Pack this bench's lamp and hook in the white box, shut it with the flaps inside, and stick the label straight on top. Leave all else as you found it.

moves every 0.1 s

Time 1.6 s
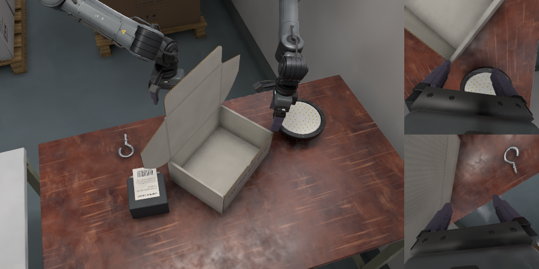C554 R474725449504600494401505516094e402638473 L560741446490599492510509599094e572675540

hold
R499490498 L498493496498507499500
R497475494499498501497e496486487 L495481489494518498500
R495466490498497501500e495476480 L493473483490526496500
R495465490498498501496e495473479 L492472480489531495500
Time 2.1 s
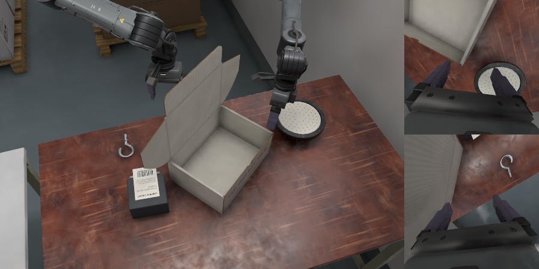C554 R472714446504600492401505513094e400633469 L558733440491598484539518590094e575675539

R496465492499498501500e496473480 L492474480488534493500
R496465491499497501500e496473482 L494478480488535491500
R495465491499497501500e496472484 L495482481489534491500
R495464489498497501500e496468485 L495486482489532490500
R495464489498497501495e497464485 L495489482489531489500
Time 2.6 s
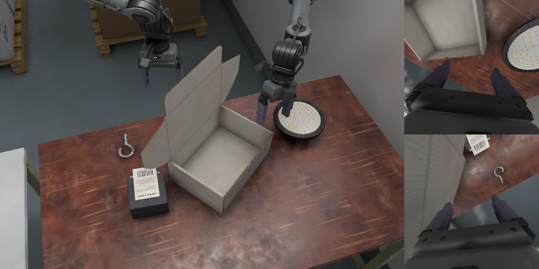C554 R470694441502599489400503507085e398616459 L554722430493594468588521542094e584675534

R495466489498497501500e497462488 L497492483490530489500
R495467488498496501500e498463491 L498493484490530488500
R495468488498496501500e499465494 L498494485489531486500
R495469487498496502495e498470496 L500496484489532484500
R495470486498496502500e499471497 L500496485489531483500
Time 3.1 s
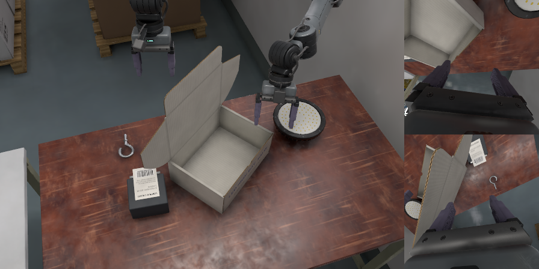C554 R467676434501599485400501500080e396597455 L553719421495588453598496482094e602671524

R495470485497496502496e499470500 L501496486490530483500e522490487
R494469483496495502500e499470502 L502497487490529482500e532480476
R493469481496493503491e499470503 L501498488490527481500
R494467472494490504500e501472503 L508495485490527479500
R492466465493487506485e505474500 L503495488490528478500
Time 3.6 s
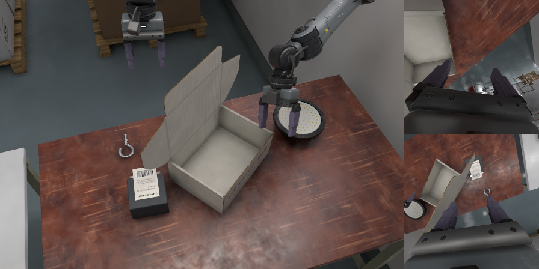C554 R464661424498597478401495488067e396581456 L555717414496580440571460442094e620659509

R495475457490482510500e510477492 L504494489490528476500
R501488449487478513491e518483483 L508493488490527475500
R513499452486476516500e530485471 L508491489490526474500
R526507459486478516500e544484462 L508490490491525473500
R538512472493497505500e554480461 L509488491491525472500
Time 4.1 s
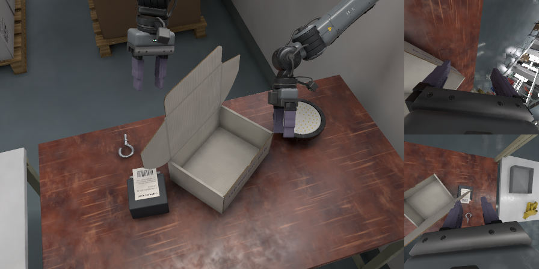C554 R470656399487587453418464456044e409570444 L559712407499567426501426433094e629642495

R546515485501520491500e555485465 L510487492491524472500
R548519495504528486500e551497470 L511485493497523474500
R547523502505527487500e546507475 L512484494504522476500
R545528505505523489500e545514478 L514481496508524477500
R542531506504520491500e542518481 L516478497510525477500
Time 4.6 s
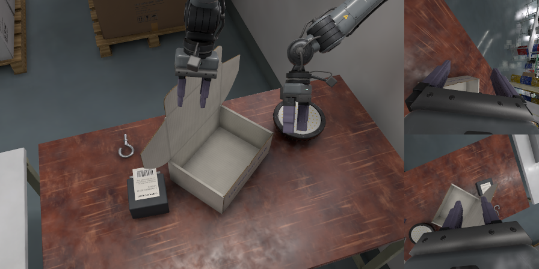C554 R495669397487593467401486498044e437570428 L566703404496569428438442447094e635626487

R538534507503518493500e540521484 L519474497510526477500
R535537508503516494500e536523488 L521471498510528478500
R534539509502514495500 L524468499510530478500
R532539509502513496500 L524466501510531479500
R530540508502512496500 L526465502510531481500
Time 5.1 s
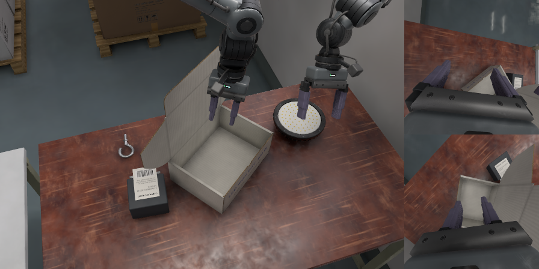C554 R512688402488596474403494524044e458583422 L577687404493582443404479482094e641605484

R528542508502511496500 L527466503510532483500
R528543509502510497500 L529467504509533484500
R527543509502509497500 L530468504508534486500
R526543509501509497500 L531472506508534488500
R524544508501509498500 L531476506507533489500
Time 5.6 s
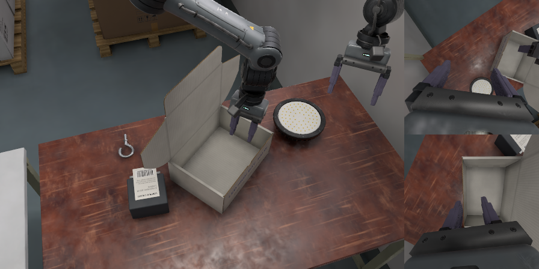C554 R529714407489597481410499544044e475602423 L595668407488593465413507549094e646586487

R524544508502508498500 L532482507507532490500e502477505
R523542508502507498500 L531487508506531492500e501478505
R520538507501506498500 L530493508506530494500e500486503
R517535508500506499500 L530499509505529495500e499492501
R516532506500506499500 L528503507504526496500
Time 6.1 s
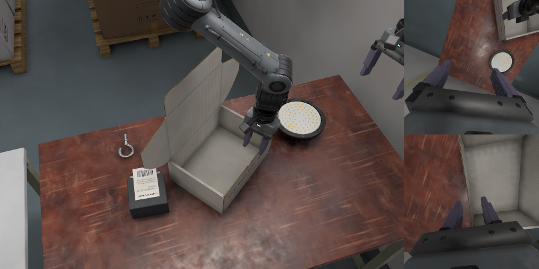C554 R539734410489598484416499555044e490620431 L610664411486597482451509587094e647577490

R516531506501505498500 L525506507504522497500
R510520504501503499500 L515505504502513498500
R503507501 L505503501501505499500
hold
L499500500
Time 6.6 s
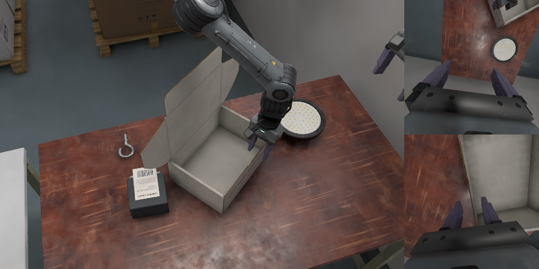C554 R544743412489598486419500559044e497627437 L617666412485598489471507595094e646576489

hold
R500507500
R499515500
R500520501
R500520500
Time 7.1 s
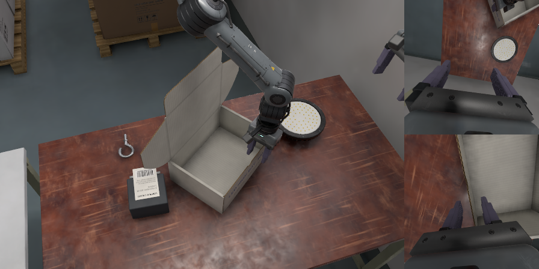C554 R544750412489598486419500559044e499631440 L617665413486598489471507595094e646576489

R501520500
R500519500
R500513500e503513512
Re498507504
hold
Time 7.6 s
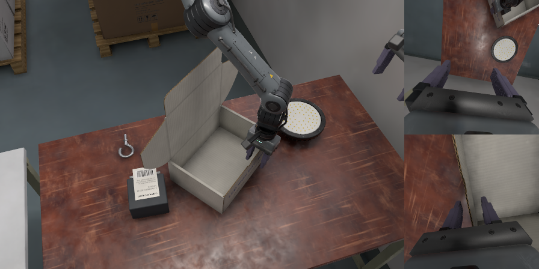C554 R544756412490598486419500559044e502638447 L617666413486598489471507595094e646576489

R500499499500500500495
R500500500
hold
hold
R500500500500500500495
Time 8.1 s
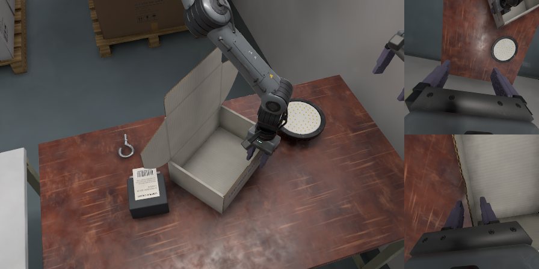C554 R544756412490598486419500559039e502638447 L617665413486598489471507595094e646576489

hold
R500500500500500500495
hold
R500500500500500500495
hold
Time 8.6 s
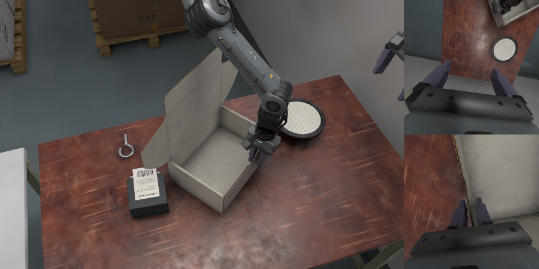C554 R544756412490598486419500559024e502638447 L617665413486598489471507595094e646576489

R500500500500500500495
hold
R500500500500500500495
hold
R500500500500500500496
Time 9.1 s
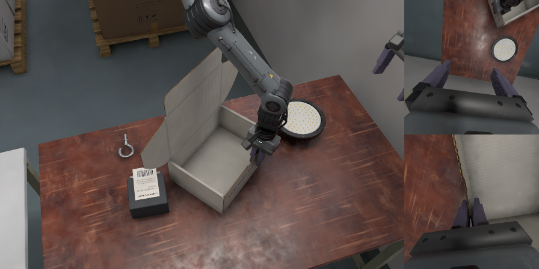C554 R544756412490598486419500559010e502638447 L617665413486598489471507595094e646576489

hold
R500500500500500500497
hold
hold
hold
R502500504500495500497
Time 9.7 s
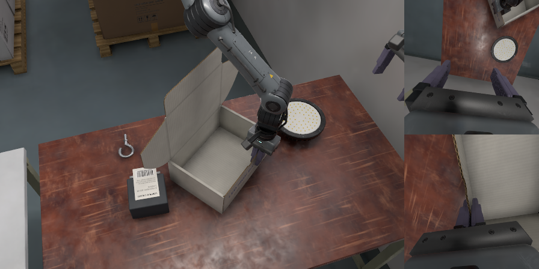C554 R544756412490598486419500558007e502638447 L617665413486598489471507595094e646576489

R504500509500490500505
R504500510500489500500
R504500509500489500500
R504500509500488500500
R505500510500488500500
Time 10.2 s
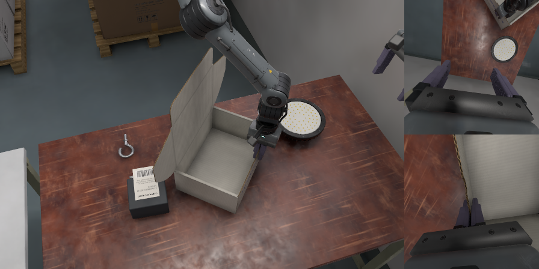C554 R546756417493598484409500541007e500636444 L617665413486598489471507595094e646576489

R503499511500487500500
R502499513500485500500
R501500514500483500500e491498494
R500500514500482500500
R499500515500481500500
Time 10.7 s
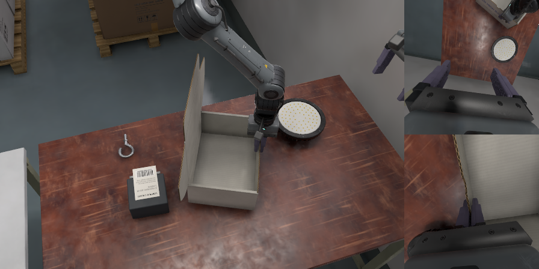C554 R547756425499598482400500509007e496635441 L617665413485598489471507595094e646576489

R497500514500481500500e488499494
R495500513500482500500e487500494
R493500512500482500500e486500494
R493499511500482500500e485500494
R491500511501482500500e483500494
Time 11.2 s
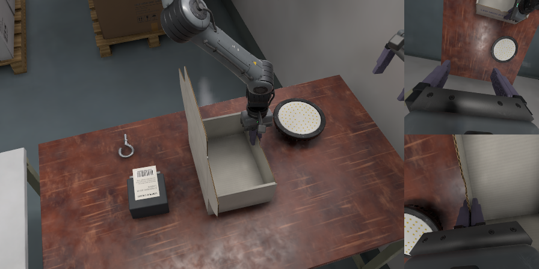C554 R544756432505598483404500472007e489634438 L617665413485598489471507595094e646576489

R490500510501482500500e482501495
R489500509500482500500e484499494
R488500508500482500500e483499494
R486500506500482500500e481499495
R484500505500482500500e478500496
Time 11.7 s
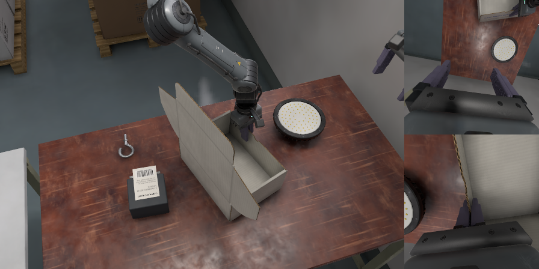C554 R537756437511598486420500440007e479633434 L617665413485598489471507595094e646576489

R484500504500482500500e479499496
R483500503500482500500e478500496
R483499501500482500500e478498496
R481500500501481500500e477499498
R481500499500481501500e478498498
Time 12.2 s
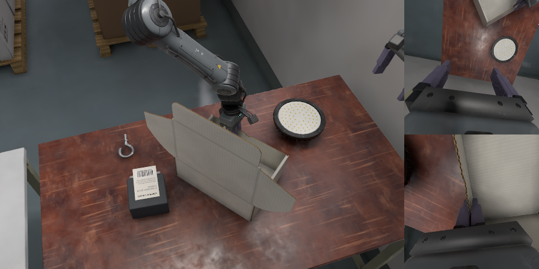C554 R527756437515598491447500416007e467633432 L617665412485598489471507595094e646576489

R480500498500482501500e478499499
R481500496500482500500e479497499
R480500494500482500500e479497500
R480500493500482500500e481496500
R481500492500483500500e483496500
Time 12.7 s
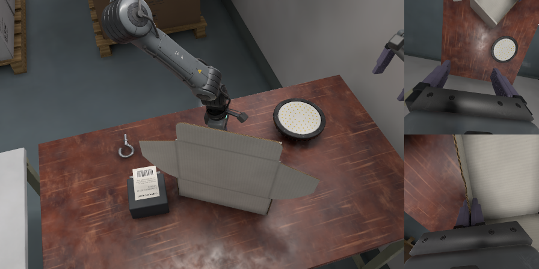C554 R516756435517598496479500402007e455631432 L617665413485598489471507595094e646576489

R483499491500484501500e485497500
R485499492500487501500e489497500
R486500493500489500500
R487500492500489500500e492497500
R488500491500489501500e492500501
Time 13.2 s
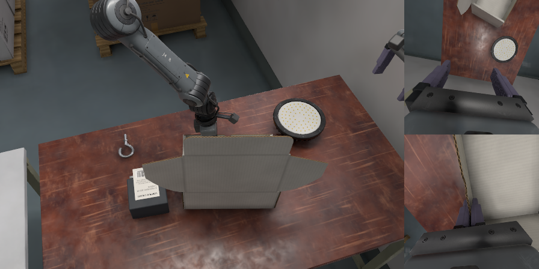C554 R509756431518598500502500400007e449629432 L617665412485598489471507595094e646576489

R488500492500489500500e492499501
R488500494500490500500e493498501
R493500495500494501500e496499501
R498500498
hold
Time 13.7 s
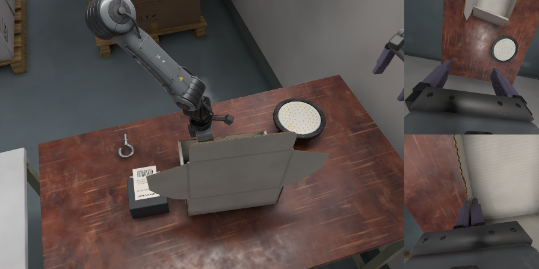C554 R505756428517598503516500401007e446629433 L617666413486598489471507595094e646576489

hold
R500500500500500500523
hold
hold
hold
hold
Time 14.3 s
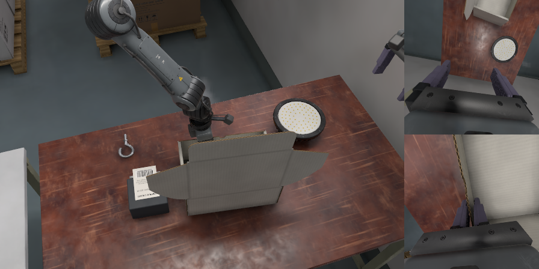C554 R505756428517598503516500401023e446629433 L617665413486598489471507595094e646576489

hold
R500497500500500500507
R500485500
R500472500500500500507
R500466499
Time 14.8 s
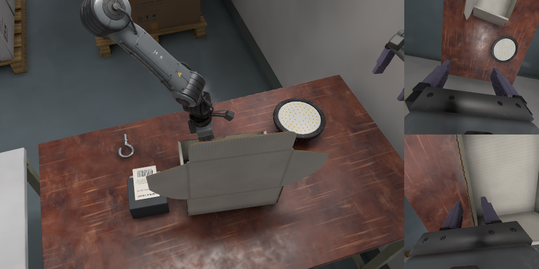C554 R505749428517598503516500401044e443625431 L617665413485598489471507595094e646576489

R499468500
R500480501
hold
hold
hold
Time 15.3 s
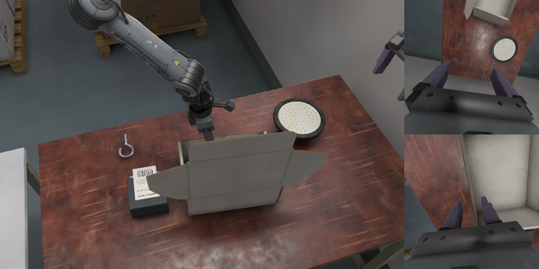C554 R505741428517598503516500401044e439619430 L617665413486598489471507595094e646576489

R486491494497508500506
R471481488494517499515
R460475484493522498500
R458473484493524497524
R458472483492525496500
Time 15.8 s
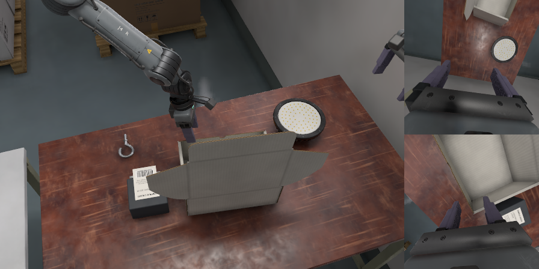C554 R492732422518598490489492401053e420613437 L617665412485598489471507595094e646576489

R457472482492526495517
R457472483492525493500
R457472484492524492505
R457472484493524492500
R458472483493524491500
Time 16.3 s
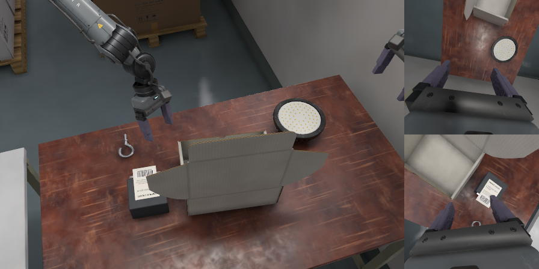C554 R465714412519591464439482423082e395603458 L617665413485598489471507595094e646576489

R457471482492523489500
R457471483492523488500
R457471483492522487500
R458471483492521487500
R461474485492519487500e489489536
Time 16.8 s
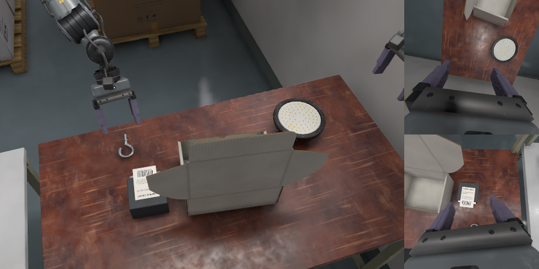C554 R441698402519580443409492459082e383594481 L617665413485598489471507595094e646576489

R468478488493516488500e493493530
R482487493496509493500e496497518
hold
R500500500
hold
